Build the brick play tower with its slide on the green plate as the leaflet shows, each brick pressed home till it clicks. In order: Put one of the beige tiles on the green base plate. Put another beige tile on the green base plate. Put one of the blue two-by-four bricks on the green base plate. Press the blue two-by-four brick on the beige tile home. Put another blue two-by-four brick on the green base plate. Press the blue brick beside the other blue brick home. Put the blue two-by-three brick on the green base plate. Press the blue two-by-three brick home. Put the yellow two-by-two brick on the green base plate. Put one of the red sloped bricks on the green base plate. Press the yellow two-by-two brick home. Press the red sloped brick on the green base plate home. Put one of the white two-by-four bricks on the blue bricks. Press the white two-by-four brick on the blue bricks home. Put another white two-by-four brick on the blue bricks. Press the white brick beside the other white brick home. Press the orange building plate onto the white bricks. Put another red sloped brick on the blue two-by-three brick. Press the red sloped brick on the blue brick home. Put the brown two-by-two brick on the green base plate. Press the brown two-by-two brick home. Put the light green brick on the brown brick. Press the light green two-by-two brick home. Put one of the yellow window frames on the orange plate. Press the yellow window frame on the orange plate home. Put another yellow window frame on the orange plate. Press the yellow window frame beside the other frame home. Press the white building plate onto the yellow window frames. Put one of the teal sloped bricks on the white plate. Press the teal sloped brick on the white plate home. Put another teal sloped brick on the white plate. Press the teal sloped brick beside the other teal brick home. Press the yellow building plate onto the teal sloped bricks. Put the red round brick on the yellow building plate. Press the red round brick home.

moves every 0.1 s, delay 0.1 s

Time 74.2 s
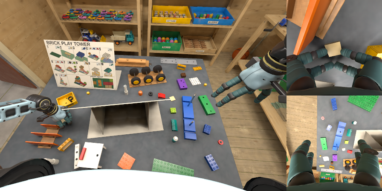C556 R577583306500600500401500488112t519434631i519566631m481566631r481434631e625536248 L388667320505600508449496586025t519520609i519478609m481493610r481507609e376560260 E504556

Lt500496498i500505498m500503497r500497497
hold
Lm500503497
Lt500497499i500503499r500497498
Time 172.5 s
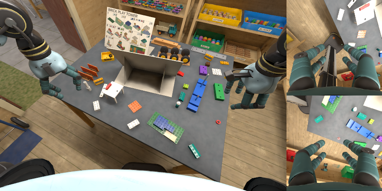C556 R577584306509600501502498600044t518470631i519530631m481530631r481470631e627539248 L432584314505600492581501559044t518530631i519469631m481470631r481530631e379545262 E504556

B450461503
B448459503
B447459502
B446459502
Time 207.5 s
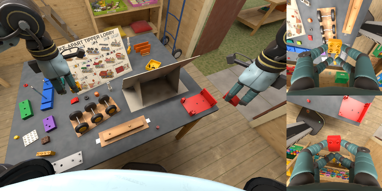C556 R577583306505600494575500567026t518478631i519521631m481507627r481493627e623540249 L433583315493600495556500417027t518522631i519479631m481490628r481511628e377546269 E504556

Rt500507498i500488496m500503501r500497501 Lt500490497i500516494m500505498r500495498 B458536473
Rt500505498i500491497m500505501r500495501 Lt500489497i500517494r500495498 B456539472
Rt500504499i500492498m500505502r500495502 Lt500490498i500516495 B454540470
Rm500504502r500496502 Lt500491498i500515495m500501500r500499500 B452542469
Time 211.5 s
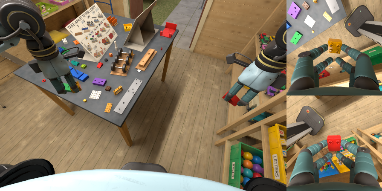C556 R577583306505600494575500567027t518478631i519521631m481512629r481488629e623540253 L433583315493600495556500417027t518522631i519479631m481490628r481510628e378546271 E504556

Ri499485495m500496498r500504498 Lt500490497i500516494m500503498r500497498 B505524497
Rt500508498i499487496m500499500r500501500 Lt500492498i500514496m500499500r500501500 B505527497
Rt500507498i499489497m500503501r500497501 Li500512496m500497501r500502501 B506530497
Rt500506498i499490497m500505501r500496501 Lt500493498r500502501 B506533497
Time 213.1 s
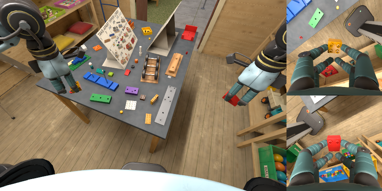C556 R577583306505600494575500567027t518478631i519521631m481510628r481489628e621540253 L433583315493600495556500417027t518522631i519479631m481491628r481509628e376546272 E504556

Ri499488496 B513564493
B513566493
Ri499489496m500501500r500499500 B513568493
Rt500506498i499489496 B513569493
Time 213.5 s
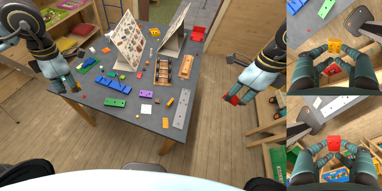C556 R577583306505600494575500567027t518478631i519521631m481510628r481490628e620540253 L433583315493600495556500417027t518522631i519479631m481491628r481509628e375546272 E504556

Ri499489497r500498501 B513570493
Rt500507498i499488496r500499500 B513570492
Rt500509498i499486496m500497499r500503499 B514571492
Rt500510497i499484495m500495498r500505498 B514572492
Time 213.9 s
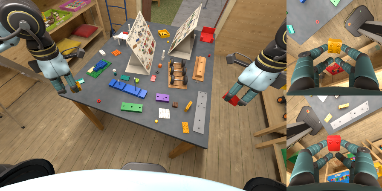C556 R577583306505600494575500567027t518478631i519521631m481510628r481489628e621540254 L433583315493600495556500417027t518522631i519479631m481491628r481509628e376546272 E504556

Ri499484494 B514573492
Ri499485495m500498499r500502499 B514573492
Rt500509498i499486495m500501500r500499500 B514573493
Rt500508498i499487495 B514573493
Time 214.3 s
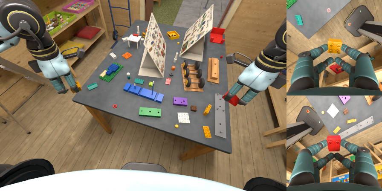C556 R577583306505600494575500567026t518478631i519521631m481507627r481492627e621540254 L433583315493600495556500417027t518522631i519479631m481491628r481509628e375546272 E504556

Ri499487496 B514573492
Ri499487496m500501501 B514573492
Ri499487496 B514572492
B514572492
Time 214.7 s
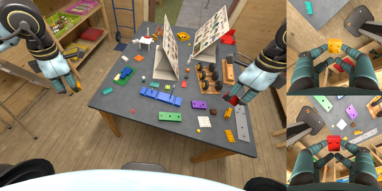C556 R577583306505600494575500567026t518478631i519521631m481508628r481492627e621540253 L433583315493600495556500417027t518522631i519479631m481491628r481509628e376546272 E504556

B513571492
B513570493
B513569493
Ri499487496r500499501 B513568493
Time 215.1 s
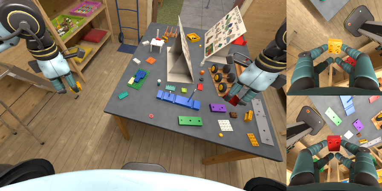C556 R577583306505600494575500567026t518478631i519521631m481509628r481491627e621540253 L433583315493600495556500417027t518522631i519479631m481491628r481509628e376546272 E504556

Ri499488496 B513566493
Rt500508498i499488496 B513565493
Ri499488496m500501500 B512563493
B511561493
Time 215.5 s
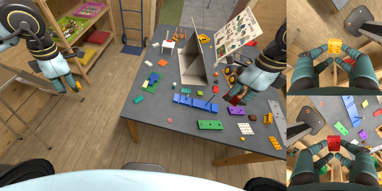C556 R577583306505600494575500567026t518478631i519521631m481509628r481490628e621540253 L433583315493600495556500417027t518522631i519479631m481491628r481509628e376546272 E504556

B511559494
B511558494
B511556494
Ri499487496m500499499 B510553494
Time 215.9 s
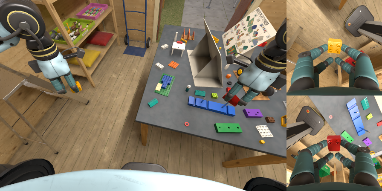C556 R577583306505600494575500567026t518478631i519521631m481510628r481490628e622540253 L433583315493600495556500417027t518522631i519479631m481491628r481509628e377546272 E504556

B510551495
B509548495
B509546495
B508543495
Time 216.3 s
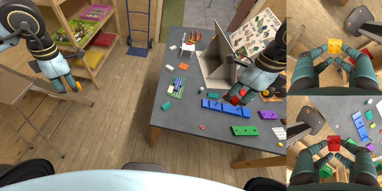C556 R577583306505600494575500567026t518478631i519521631m481509627r481490628e623540253 L433584315493600495556500417027t518522631i519479631m481491628r481509628e377546271 E504556

Ri499487496r500501499 B508540496
Ri499486496 B507537496
B506534496
Rt500509498i499486496 B506531496
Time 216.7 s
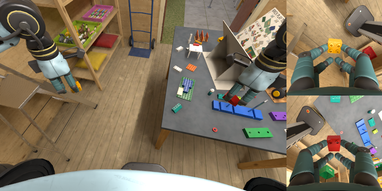C556 R577583306505600494575500567026t518478631i519521631m481509627r481491627e623540253 L433584315493600495556500417027t518522631i519479631m481491628r481509628e378546271 E504556

Ri499486495 B505528497
Ri499487495 B505525498
Rt500508498i499487496 B504522498
Ri499488496m500501501r500499501 B503519498
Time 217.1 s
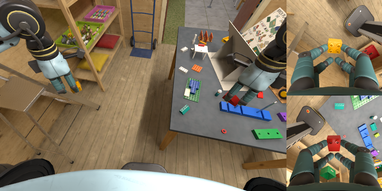C556 R577583306505600494575500567026t518478631i519521631m481509627r481491627e624540253 L433584315493600495556500417027t518522631i519479631m481491628r481509628e379546271 E504556

Rt500507498i499488496r500498501 B503515498
Ri499489497m500502501 B502512499
Ri499489497 B502509499
Ri499489497 B501505499
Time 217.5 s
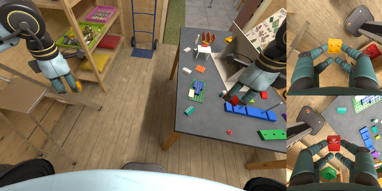C556 R577583306505600494575500567027t518478631i519521631m481510628r481490628e624540253 L433584315493600495556500417027t518522631i519479631m481491628r481509628e379546270 E504556

Ri499489496r500499500
Ri499489496
Ri499488496
Ri499488496m500499500r500501500
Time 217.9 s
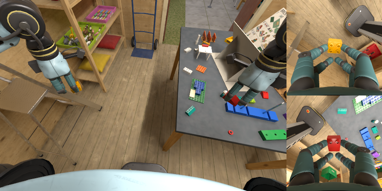C556 R577583306505600494575500567027t518478631i519521631m481510628r481489628e624540253 L433583315493600495556500417027t518522631i519479631m481491628r481509628e379546270 E504556

Rt500508498i499486496m500498500r500502500
Ri499486495m500498499r500502499
Ri499486496
Ri499487496
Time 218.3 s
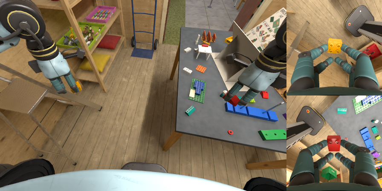C556 R577583306505600494575500567026t518478631i519521631m481509628r481491628e625540253 L433583315493600495556500417027t518522631i519479631m481491628r481509628e379546270 E504556

Rt500507498i499488496m500501500r500499500
Ri499488497m500502501r500498501
Ri499489497
Ri499488496m500501500r500499500
Ri499487496
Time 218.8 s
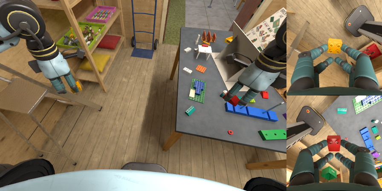C556 R577583306505600494575500567027t518478631i519521631m481510628r481490628e624540253 L433583315493600495556500417027t518522631i519479631m481491628r481509628e379546270 E504556

Ri499488496
Rt500508498i499487496m500499500r500501500 B502502496
Rt500509497i499485495m500498499r500503499 B505506491
Ri499484494m500497499 B509511484
Ri499485495 B513515478
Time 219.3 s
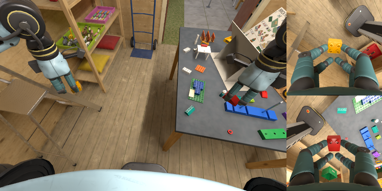C556 R577583306505600494575500567026t518478631i519521631m481509627r481491627e623540253 L433583315492600495556500417027t518522631i519479631m481491628r481509628e378546273 E504556

Ri499485495m500499500r500501500 B517518471
Ri499486495 B521522465
Ri499486495 B524525459
Ri499486495 B527529454
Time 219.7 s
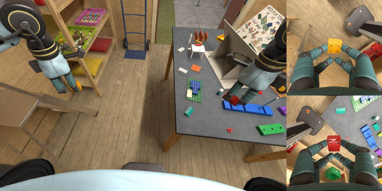C556 R577583306505600494575500567026t518478631i519521631m481508627r481492627e623540253 L433583316493600495556500417027t518522631i519479631m481491628r481509628e379546275 E504556

Rt500509498i499486495 B530532449
Ri498486495 B533535444
Ri498486495 B536537439
Rt500508498i498486496r500499501 B539540434
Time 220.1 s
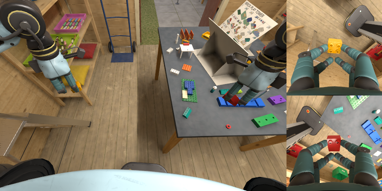C556 R577583306505600494575500567026t518478631i519521631m481508627r481492627e623540253 L433583316493600495556500417027t518522631i519479631m481491628r481509628e378546276 E504556

Ri498487496m500501501 B542543430
Ri498488496r500498501 B545545427
Rt500507498i498488496m500502501 B547546424
Ri498489497m500502501r500498501 B548548421
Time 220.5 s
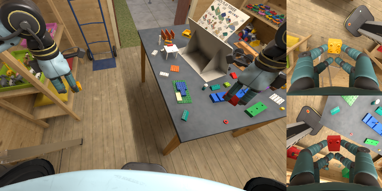C556 R577583306505600494575500567026t518478631i519521631m481509628r481491628e623540253 L433583316493600495556500417027t518522631i519479631m481491628r481509628e378546277 E504556

Rt500506499i498490497m500502501r500498501 B549549418
Ri498490497 B550550416
Ri498490497m500502500r500498500 B552551415
Ri498490497 B552552414
